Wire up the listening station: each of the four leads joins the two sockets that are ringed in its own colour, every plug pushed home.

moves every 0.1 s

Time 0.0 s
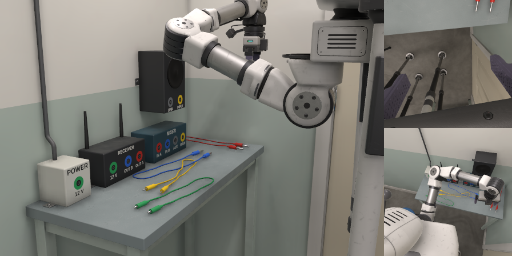C513 R549528570500600500534500594110e493498506

hold
B497497496
B489489485
B478480473
B471473464
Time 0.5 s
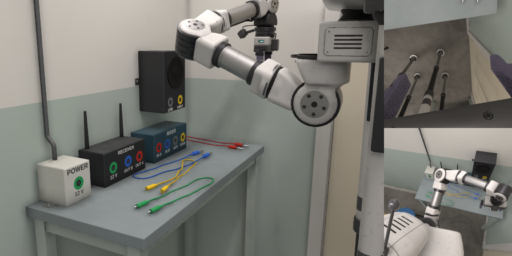C513 R564528577500600500539500592110e501498514

B470472463
B475477468
B484486480
hold
hold
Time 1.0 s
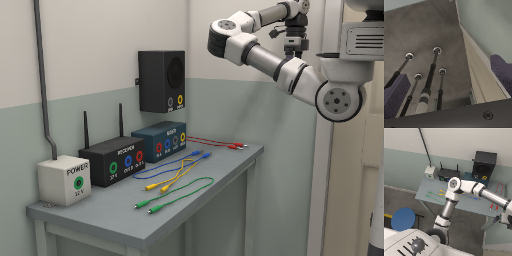C513 R587528586500600500546500589110e522497530

hold
hold
hold
hold
hold
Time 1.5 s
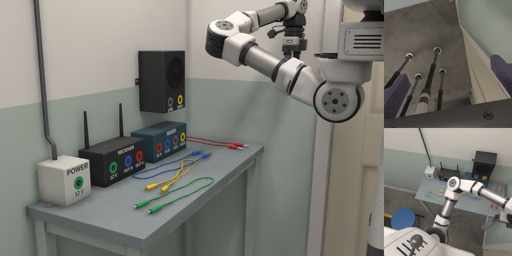C513 R586528586500600500546500589110e521498530

R492505492498490492460
R484510485496480484460
R481513484496475481460
R483514487495475481460
R486514491494475481471
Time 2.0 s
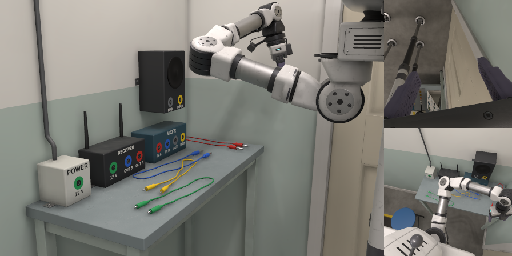C513 R578534579529596498509499600072e509509517

R487514495494475480500
R486515498494475481500
R486515500494475481500
R487515502494474481500
R487515504494474482500
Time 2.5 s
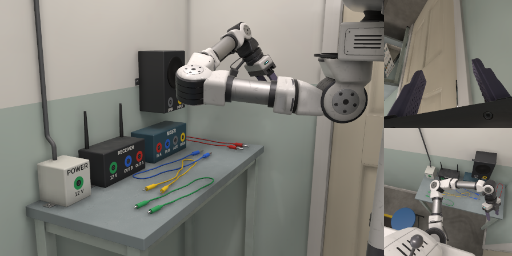C513 R571542579560580511464515592064e501527499

R486514506494475482500
R486514507494475482500
R486514507494474483500
R485513507494473483500
R485513508494474483500
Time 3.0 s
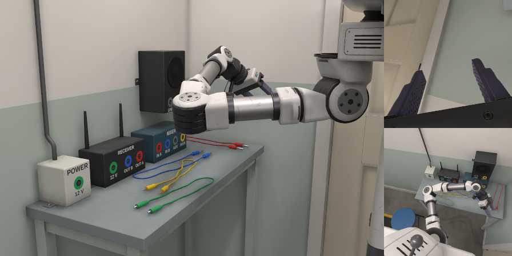C513 R563549583572560536434542563064e499542481

R484512508494474483500
R484511508494473483500
R482511508494473484500
R482511508493473484500
R481510507493473484500
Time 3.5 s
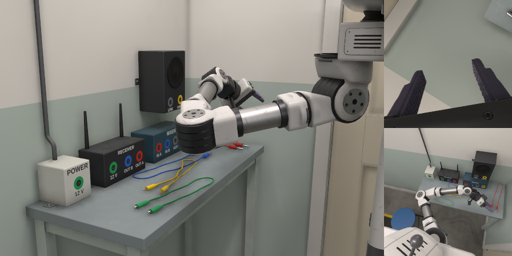C513 R554556588563544564430569520064e502550465

R480510506492473485500
R479510505491474485500
R479511504491474485500
R478511502490474485500
R478511500490475486500
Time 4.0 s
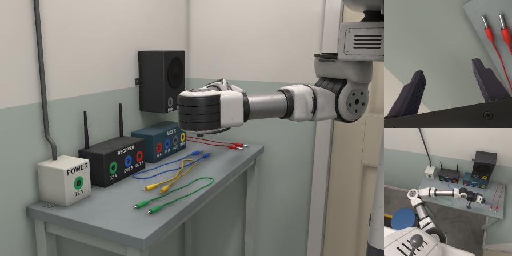C513 R542561590538543582453585477064e503536453

R479510499490477487500e504437497
R480510498490478488500e507438505
R481510496489479488500e506460504
R480510495489480487500e502493497
R476510493488477486500e500511495
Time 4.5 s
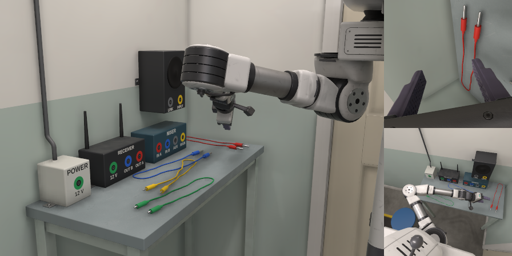C513 R531567588516553583488585448064e506513453

R474511491486476485500
R474511490485476485500
R474510489484476484500
R473509487484476483500
R473508487484478483500
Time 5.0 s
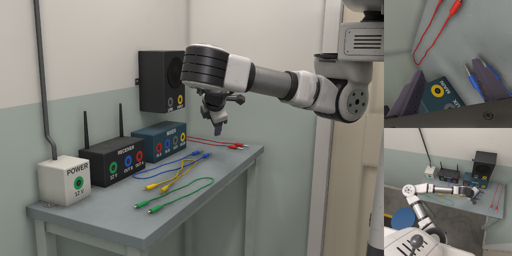C513 R518572582501571571534566433064e506513453

R473507487484479483500
R473506486484479482500
R472506486483480481500
R472507487483481481500
R472508488483481481500
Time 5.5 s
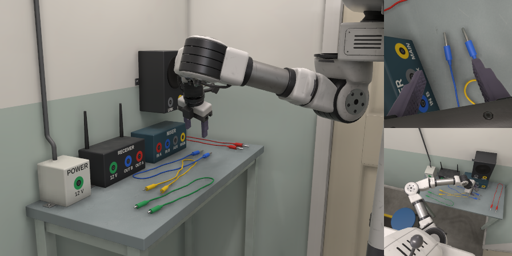C513 R502576574508590544579522442064e505509459

R475508489485484483500
R486505493491491490500
R496502498497497497500
hold
hold
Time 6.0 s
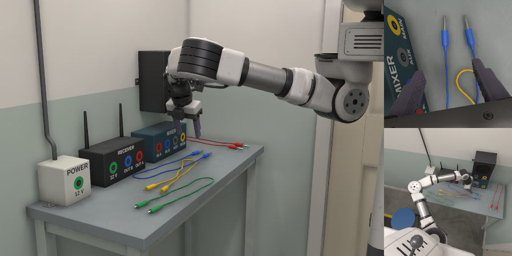C513 R497578572515593535587505450064e504510463

R505518514501500500462
R511534527
R512539528
R509535521
R506526513
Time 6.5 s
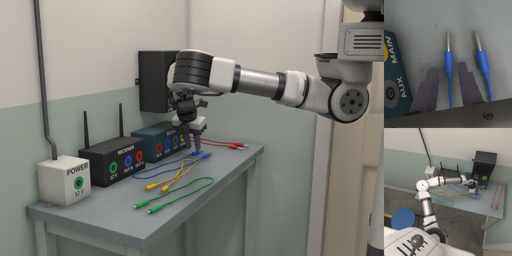C513 R501594583515592536587505450026e501516474

R504518508
R502510504501500500500
hold
R500501500
hold
R500500500500500500474
hold
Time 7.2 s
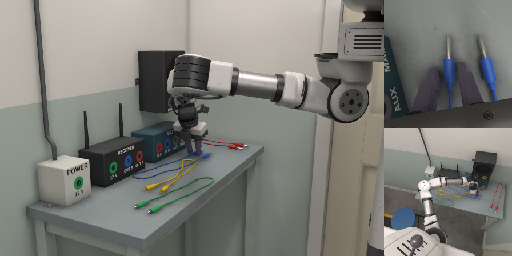C513 R502598585515592536587505450026e500519477

hold
hold
hold
hold
hold
hold
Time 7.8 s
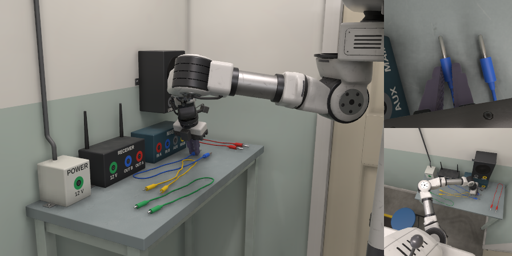C513 R502598585515592536587506450013e500519477

R499488496500497500500
R496476490500493500500
R493471483499485500500
R491475477499478499500
R489481473500476499500
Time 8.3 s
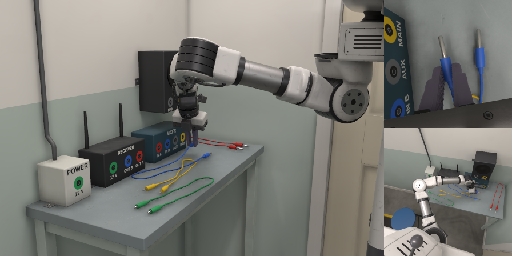C513 R499587578507592538595505470013e503508469

R489486473500478499500e516464479
R490490475500480499500e527439498
R491493480500485499500e527442508
R494496489500492499500
hold
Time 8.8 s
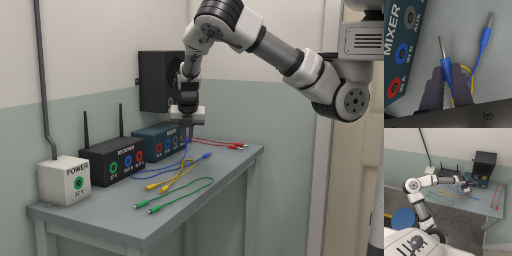C513 R495582567497592539600503501013e514486466

R499501500499500500500
hold
hold
R499499499502500499500
R494496491510499496500
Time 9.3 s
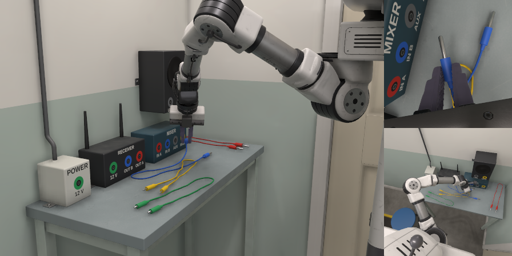C513 R494582567497592539600503501013e513486465

R489492483518498492500
R485489477522496491500
R483487475524495491500
R482487474524493493500
R481487473524491496500
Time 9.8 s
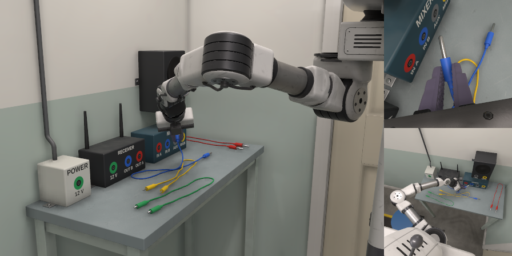C513 R488577556505573568599488506013e517510432

R480488472523489500500
R480489471521486502500e534550456
R478491470518483504500
R477492470514481505500
R475494469509478505500
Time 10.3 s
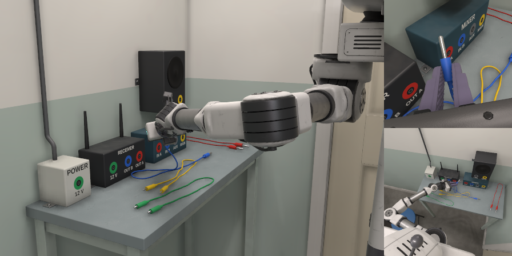C513 R476571540482542589595485526013e534532410

R473496468504476505500
R474497468499477503500e505422512
R476498471496479502500e500422523
R484499481496486501500e500455517
R494500492e502491503
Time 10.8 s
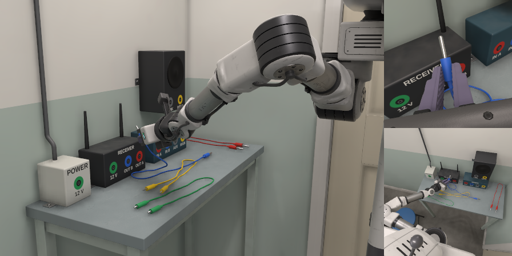C513 R463569524445538575578491562013e538501415

Re502510494
Re502514492
R500500501e502514493
Re502513494
Re502512494
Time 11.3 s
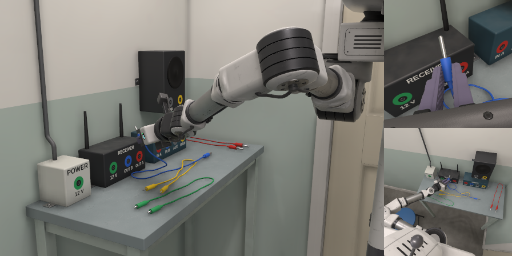C513 R463569523445538574578491562013e539507411

Re502512494
Re501512496
Re502511495
Re501511497
Re502511496
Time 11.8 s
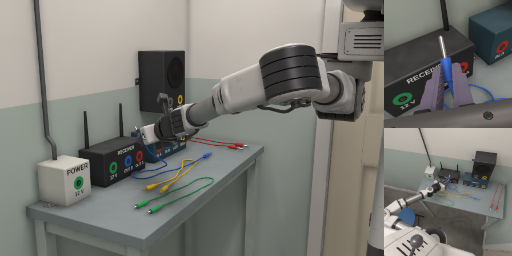C513 R462569523445538574578491562013e540513409

Re502512496
Re501513497
Re502513496
Re503514495
Re503516495
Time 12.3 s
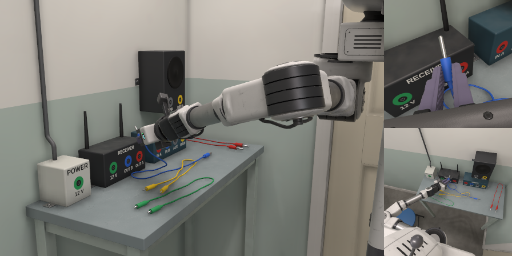C513 R462569523445538574578491562013e541520407

R500500500499500500500e503518495
Re502520497
Re503523497
Re504527496
Re505532497
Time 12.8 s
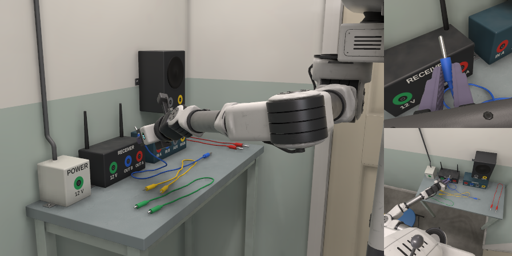C513 R462569523445538574578491562013e542532404

Re506538498
Re505538501
R499500499500499500500e504526501
R495500492497495499500e502515502
R489500481491489496500
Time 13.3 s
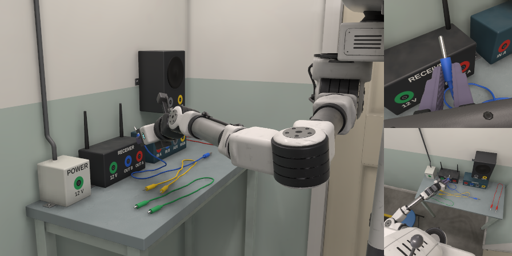C513 R462569522443540572576492565013e545547404

R486499473487485493500
R489500471485484490500
R494502473485487487500
R500504477486490484500
R504507479486492481500
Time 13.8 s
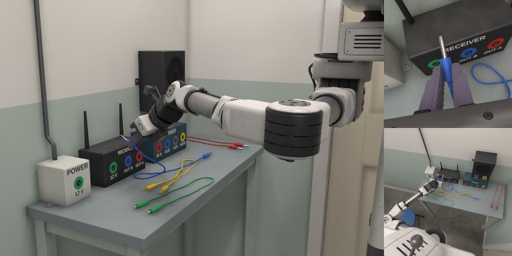C513 R457570508440567543557497582013e540533406

R504511482487494480500e485463512
R502515486488495480500
R497519490487496481500
R495516494489497485500
R497508497494499492500
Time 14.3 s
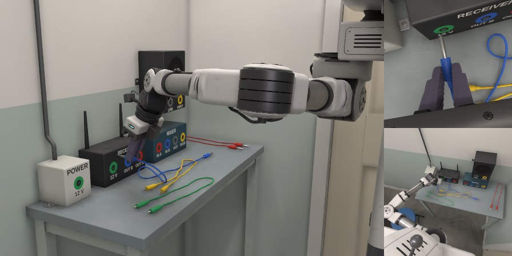C513 R457578501465591520548499588013e530520415

hold
hold
hold
hold
hold
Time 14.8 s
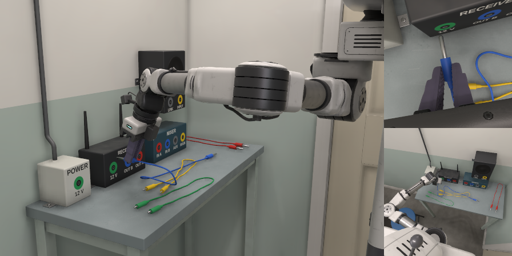C513 R457578501467592519548499588013e529519416

hold
hold
R507508516500499500500e493499507
R515515532e485499515
R516517537499499500500
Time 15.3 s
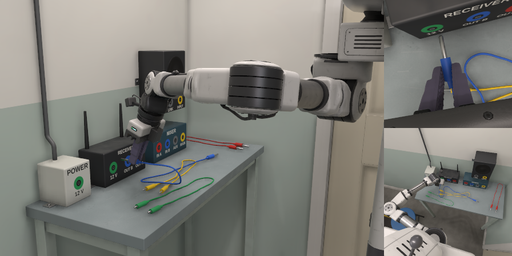C513 R460581507466592519547499588013e526519419

R512515533
R506511526500499500500
R500507518
R497503510
R496501505
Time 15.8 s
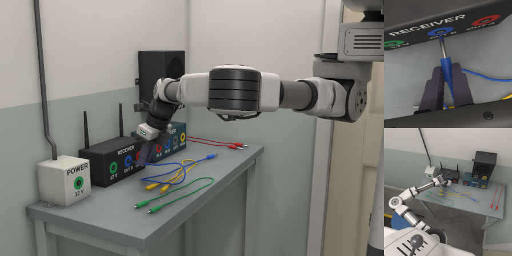C513 R463587519466593518546500589013e518521427

R494500503
R493500503
R491500504
R489500506e494497509
R487500507
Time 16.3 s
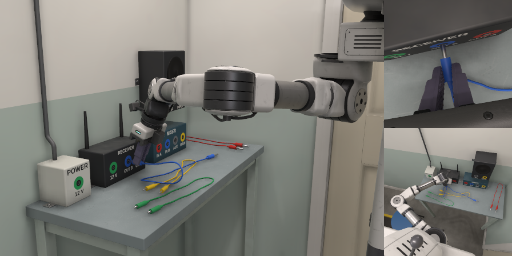C513 R459587522467593518546500589013e516522430

R485500507
R484500508501500503500
R481500509502500504500
R485500507
R490499504
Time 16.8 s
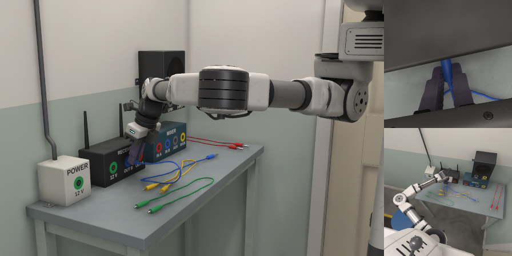C513 R455587524468593517546500589013e513522434

R494499502
R497499501501500503500
R498499500501500502500
hold
hold
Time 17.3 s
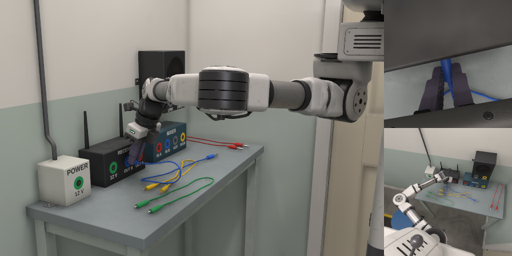C513 R455587524467593517546500589013e514522433

R498499501501500501523
hold
hold
R499499500
hold
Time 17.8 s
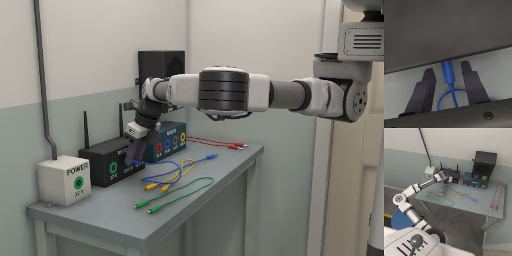C513 R455587524467593518546500589036e514523433

hold
R503494499
R508482498
R516476500500506500500e508485492
R525478506500516500500e509488490
